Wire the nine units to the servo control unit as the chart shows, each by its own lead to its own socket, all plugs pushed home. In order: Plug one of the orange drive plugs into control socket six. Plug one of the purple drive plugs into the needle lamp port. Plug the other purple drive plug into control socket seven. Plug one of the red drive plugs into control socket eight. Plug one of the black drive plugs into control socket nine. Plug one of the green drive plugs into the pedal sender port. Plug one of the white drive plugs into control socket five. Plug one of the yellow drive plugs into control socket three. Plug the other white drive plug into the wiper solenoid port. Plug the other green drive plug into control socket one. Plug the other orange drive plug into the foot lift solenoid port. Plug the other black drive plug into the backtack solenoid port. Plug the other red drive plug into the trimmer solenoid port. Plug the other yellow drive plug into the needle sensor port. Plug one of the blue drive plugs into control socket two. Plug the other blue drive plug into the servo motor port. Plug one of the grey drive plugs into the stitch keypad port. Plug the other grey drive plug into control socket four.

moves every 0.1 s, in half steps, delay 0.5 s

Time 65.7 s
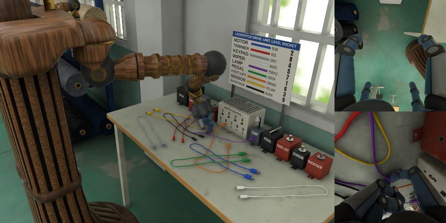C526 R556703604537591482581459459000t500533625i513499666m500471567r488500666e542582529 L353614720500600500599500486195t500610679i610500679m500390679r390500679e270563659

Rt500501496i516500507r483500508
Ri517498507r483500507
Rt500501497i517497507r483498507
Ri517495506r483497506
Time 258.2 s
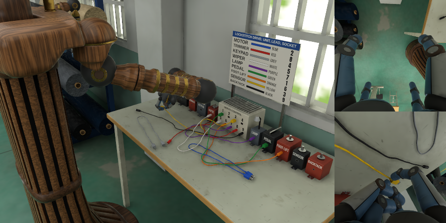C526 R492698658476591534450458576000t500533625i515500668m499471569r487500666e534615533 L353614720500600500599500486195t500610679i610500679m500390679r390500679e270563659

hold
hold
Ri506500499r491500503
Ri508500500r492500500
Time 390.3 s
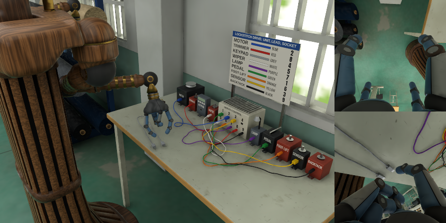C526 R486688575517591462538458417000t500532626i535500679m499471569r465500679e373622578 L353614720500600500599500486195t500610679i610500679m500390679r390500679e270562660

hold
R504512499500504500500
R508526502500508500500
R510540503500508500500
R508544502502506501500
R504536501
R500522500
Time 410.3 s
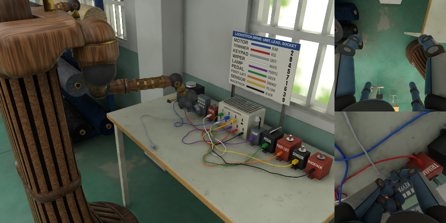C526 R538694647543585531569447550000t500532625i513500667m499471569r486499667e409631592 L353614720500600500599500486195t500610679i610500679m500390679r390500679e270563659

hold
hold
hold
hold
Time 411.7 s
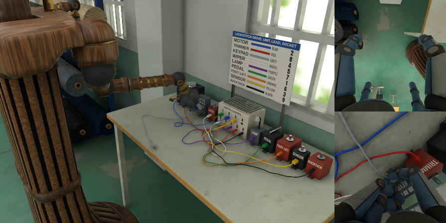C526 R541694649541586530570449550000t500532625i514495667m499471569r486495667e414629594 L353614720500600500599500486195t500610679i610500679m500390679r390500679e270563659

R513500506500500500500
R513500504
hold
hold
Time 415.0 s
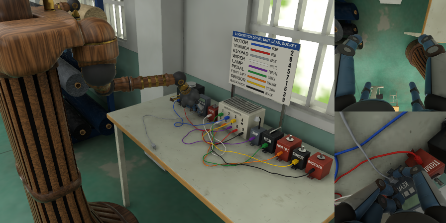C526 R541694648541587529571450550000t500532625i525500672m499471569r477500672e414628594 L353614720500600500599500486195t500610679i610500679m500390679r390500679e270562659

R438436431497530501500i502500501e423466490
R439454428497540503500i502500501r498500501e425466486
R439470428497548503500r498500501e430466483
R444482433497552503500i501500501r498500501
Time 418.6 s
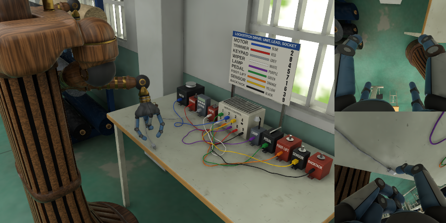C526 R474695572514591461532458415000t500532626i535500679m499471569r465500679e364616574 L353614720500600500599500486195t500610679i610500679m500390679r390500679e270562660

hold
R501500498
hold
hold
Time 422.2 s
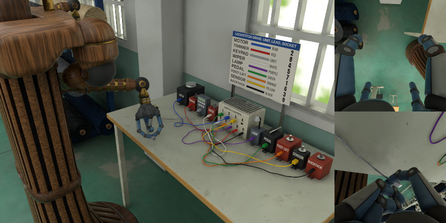C526 R475689571520585451531448420000t500532625i509500664m499471569r491500664e363617573 L353614720500600500599500486195t500610679i610500679m500390679r390500679e270562660

R499500496
hold
hold
hold
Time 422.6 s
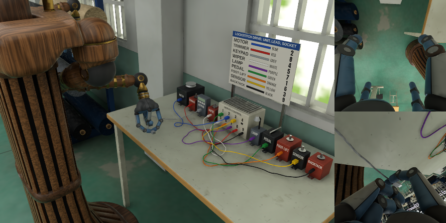C526 R475685572521582447530443424000t500532625i509500664m499471569r491500664e363617573 L353614720500600500599500486195t500610679i610500679m500390679r390500679e270562660

R511486497500496500500
R526470498500490500500
R549448497504480501500e512482521
R571430496506470502500e518476529
R585430492506462502500e526484530
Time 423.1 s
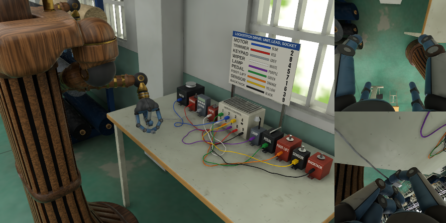C526 R475685571521582446530442424000t500532625i509500664m499471569r491500664e363617573 L353614720500600500599500486195t500610679i610500679m500390679r390500679e270562660

R591444492505454504500e531494529
R589462493505448504500e533496528
R584476494505448504500e533498528
R580488493506448502500
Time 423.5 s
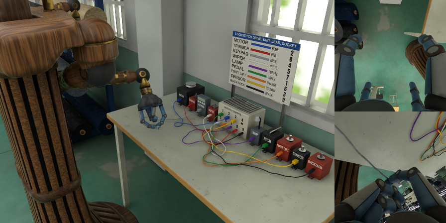C526 R488672571529584453544445429000t500532625i509500664m499471569r491500664e366614578 L353614720500600500599500486195t500610679i610500679m500390679r390500679e270562660

R578496492503448503500
R578498492503446505500
R578498494504446506500
R578500494504448506500
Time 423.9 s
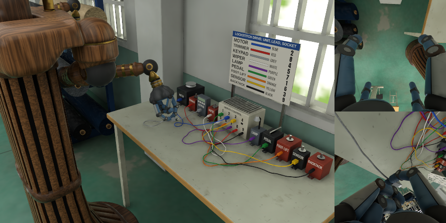C526 R505665571539586467567449445000t500532625i509500664m499471569r491500664e375612585 L353614720500600500599500486195t500610679i610500679m500390679r390500679e270562660

R578500494503448505500
R578500494502446507500
R578500494502446507500
R582502493502448507500
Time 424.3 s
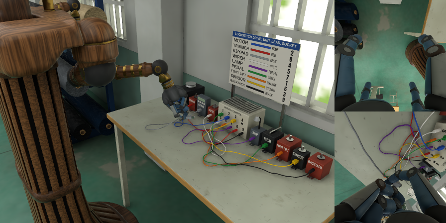C526 R524665570544589488586455478000t500532625i509500663m499471569r491500663e389615592 L353614720500600500599500486195t500610679i610500679m500390679r390500679e270562660

R584508494502448507500e632512514
R590520494500450506500e633512504
R594534495500454506500
R591546498501464504500
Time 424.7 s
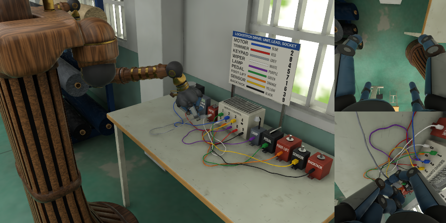C526 R539665570541591503591459510000t500532625i509500663m499471569r491500663e413620598 L353614720500600500599500486195t500610679i610500679m500390679r390500679e270563659

R583554502499474502500
R572552511500484500500e566516479
R563546520502490501500e549508485
R549538524e535506488
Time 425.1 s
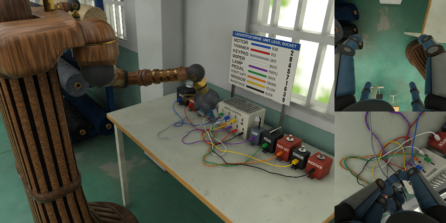C526 R561670570531594517582465545000t500532625i509500663m499471569r491500663e443623599 L353614720500600500599500486195t500610679i610500679m500390679r390500679e270563659

R539532523501498498500e521506492
R524520516
R514512509
R505506504
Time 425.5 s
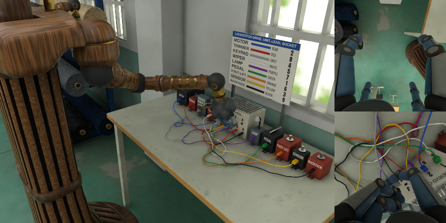C526 R576681573527594520577466555000t500532625i509500663m499471569r491500663e459626594 L353614720500600500599500486195t500610679i610500679m500390679r390500679e270563659

hold
hold
hold
hold
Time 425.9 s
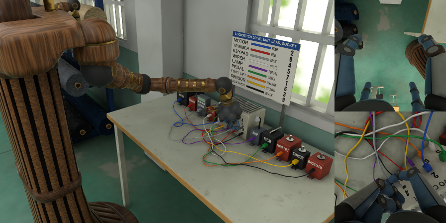C526 R581685577528594520576466555000t500532625i509500663m499471569r491500663e463627593 L353614720500600500599500486195t500610679i610500679m500390679r390500679e270563659

R502498501
R506498502
R509498505500498500500
R511500506500496500500
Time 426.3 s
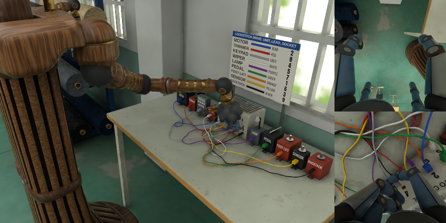C526 R582685577528594520576466555000t500532625i509500663m499471569r491500663e463627593 L353614720500600500599500486195t500610679i610500679m500390679r390500679e270563659

R511500506
R510498503502498501500
R509498505
R508498502
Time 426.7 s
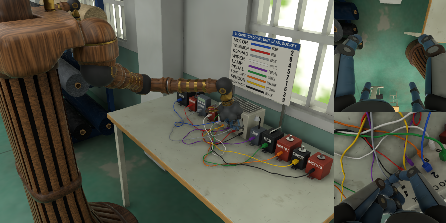C526 R583685578528594520576466556000t500532625i509500663m499471569r491500663e464627593 L353614720500600500599500486195t500610679i610500679m500390679r390500679e270563659

R506498502
R506498502
hold
hold
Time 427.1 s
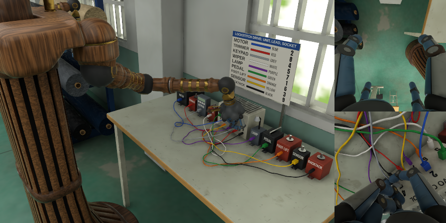C526 R585685579527594521575466557000t500532625i509500663m499471569r491500663e466627592 L353614720500600500599500486195t500610679i610500679m500390679r390500679e270563659

hold
R504498501
R507496504
R509496505
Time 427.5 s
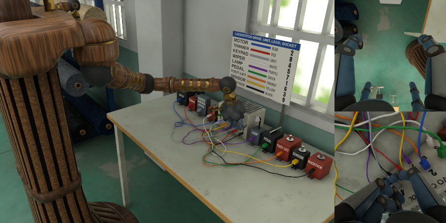C526 R586685580527594521575466557000t500532625i509499663m499471569r491499663e467626592 L353614720500600500599500486195t500610679i610500679m500390679r390500679e270563659

R511496506
R510496503500502500500
R511494506
R510494508
R512496508
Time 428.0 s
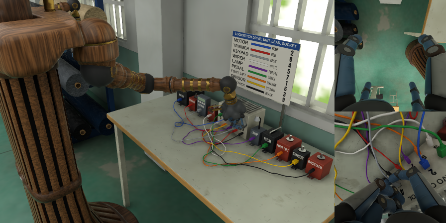C526 R587685581527594521575466557000t500532625i509498663m499471569r491497663e468626592 L353614720500600500599500486195t500610679i610500679m500390679r390500679e270563659

R514496509501500498500e508488502
R513496511
R511496510
R513496511501502498500
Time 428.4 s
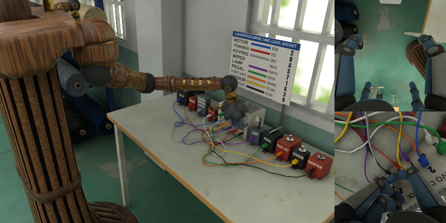C526 R588684581527594520576466556000t500532625i509495663m499471569r491495663e469625592 L353614720500600500599500486195t500610679i610500679m500390679r390500679e270563659

R515496511i486508489
R517496512i486508489
R516496509503500499500
hold
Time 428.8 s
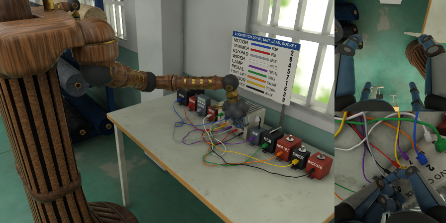C526 R590684582527594520576466556000t500532625i509493663m499471569r491493663e470624592 L353614720500600500599500486195t500610679i610500679m500390679r390500679e270563659

hold
R509496505i491506494r508506494
R505498504
R500498500
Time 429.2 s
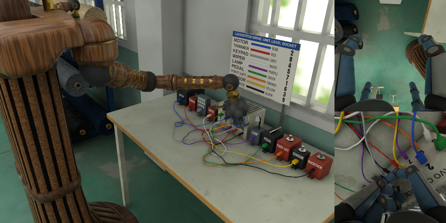C526 R590684583528594520576466555000t500531625i509490663m499471569r491491663e471624592 L353614720501600500599499486195t500610679i610500679m500390679r390500679e270563660

R497500497
R494500494
R492500493i495502496r505502496
R490500492
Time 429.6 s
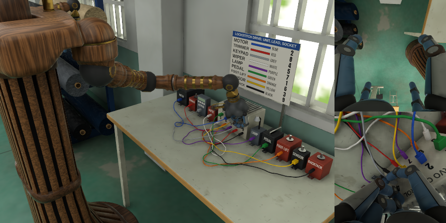C526 R590684583528594520576465555000t500532625i510490663m499471569r491491663e470624592 L353614720500600500599500486195t500610679i610500679m500390679r390500679e270563660

R490500491
R492502491
hold
Ri496500497
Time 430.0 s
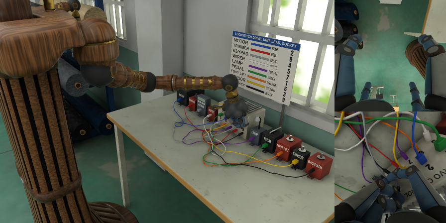C526 R589684583528594520576466555000t500532625i509494663m499471569r491494663e469625593 L353614720500600500599500486195t500610679i610500679m500390679r390500679e270563659

Rr505500496
Ri495501497r505501496
hold
hold
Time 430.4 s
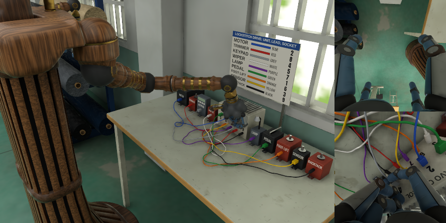C526 R588684582528594520576465555000t500532625i509495662m499471569r491495662e468625593 L353614720500600500599500486195t500610679i610500679m500390679r390500679e270563659

hold
Ri504500503r496500503
Ri502501500r498501500
Ri502503500r498503500
Ri504502503r496502503
Ri504502503r496502503
hold
Ri504501503r496501503
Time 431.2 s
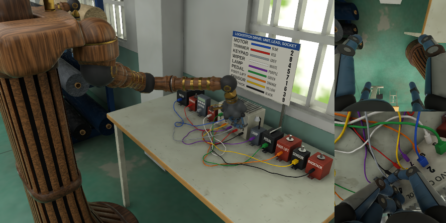C526 R588684581528594520576466555000t500532625i510497663m499471569r489497664e468625593 L353614720500600500599500486195t500610679i610500679m500390679r390500679e270563659

Ri504501503r496501503
Ri504501502r496500502
Ri504500502r496500502
Ri504500502r496500502
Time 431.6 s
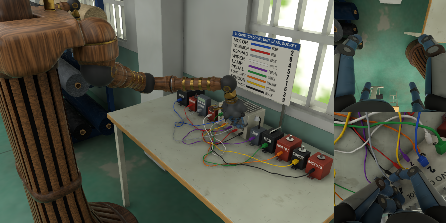C526 R588684581528594520576466555000t500532625i514499666m499471569r486499666e468625593 L353614720500600500599500486195t500610679i610500679m500390679r390500679e270563659

Ri504500502r496500502
R499496497i505500503r495500503
R494488494i505500503r495500503
R485474487i505501503r495500503
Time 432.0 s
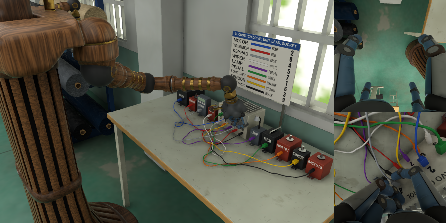C526 R588684581528594520576466555000t500532625i518500668m499471569r482500668e468625593 L353614720500600500599500486195t500610679i610500679m500390679r390500679e270563659

R466454474i505500503r495500502e483484513
R449440462499500502500i505500502r495500502e473480519
R437444454i505500502e470488515
R431456448497500503500i504500502e467498510
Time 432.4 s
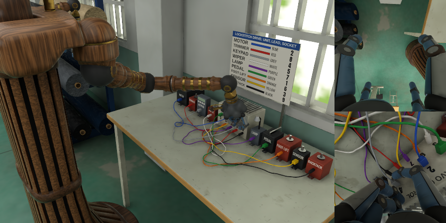C526 R587684581528594520576466555000t500532625i522500671m499471569r477500671e468625593 L353614720500600500599500486195t500610679i610500679m500390679r390500679e270563659

R428466443496500505500r499500501e466502508
R424472442e469504505
R424476442498500506500i502500501r499500501e470506503
R424474442496500507500r499500501e472482514
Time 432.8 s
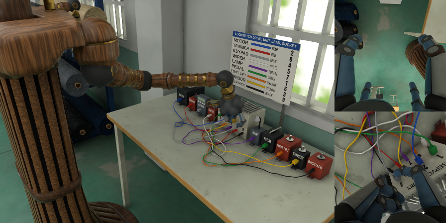C526 R577672574528594520576465555000t500532626i528500674m499471569r471500674e462622596 L353614720500600500599500486195t500610679i610500679m500390679r390500679e270563659

R424472442i501500501e475452525
R424474444498500506500i501500501r499500501e479432531
R424474444496500507500i501500501r499500501e481422532
R424474442i501500501e484432524
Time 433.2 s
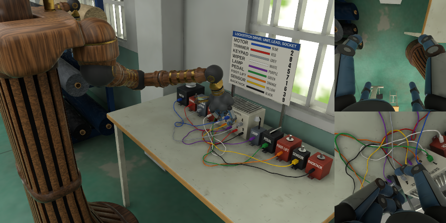C526 R563666564527594519577467555000t500532625i530500675m499471569r470500675e454624597 L353614720500600500599500486195t500610679i610500679m500390679r390500679e270563659

R431476448496500505500i501500501r499500501e486446517
R441480455496500505500i501500501r499500501e491444514
R460486468i501500501e494454511
R475492479i501500501r499500501
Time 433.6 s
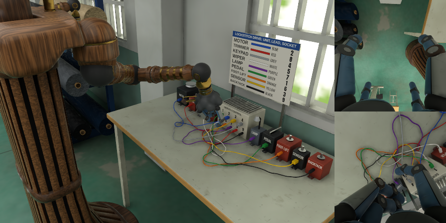C526 R546660552524595518577470556000t500532626i532500676m499471569r469500676e449611603 L353614720500600500599500486195t500610679i610500679m500390679r390500679e270563659

R489496488i501500501r499500501
Rr499500501
R499500496499500502500r499500501
hold
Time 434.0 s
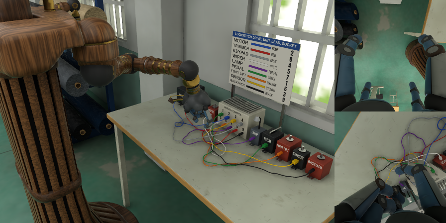C526 R531655541522596516578473556000t500532625i534500678m499471569r467500677e448599607 L353614720500600500599500486195t500610679i610500679m500390679r390500679e270563659

hold
R501498498
hold
hold
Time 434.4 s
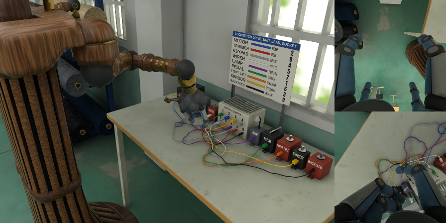C526 R530655540521597515578474557000t500532626i535500679m499471569r466500678e448599607 L353614720500600500599500486195t500610679i610500679m500390679r390500679e270563659

hold
hold
hold
hold
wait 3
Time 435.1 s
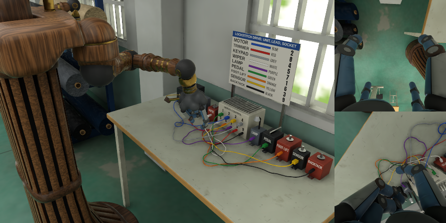C526 R530655540521597515578474557000t500532626i535500679m499471569r465500679e448599607 L353614720500600500599500486195t500610679i610500679m500390679r390500679e270563659

hold
hold
hold
hold
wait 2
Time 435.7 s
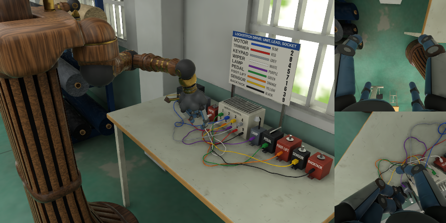C526 R530655540521597515578474557000t500532625i535500679m499471569r465500679e448599607 L353614720500600500599500486195t500610679i610500679m500390679r390500679e270563659

hold
hold
hold
hold
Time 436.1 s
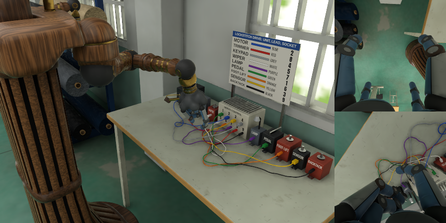C526 R530655540521597515578474557000t500532625i535500679m499471569r465500679e448599607 L353614720500600500599500486195t500610679i610500679m500390679r390500679e270563659

done
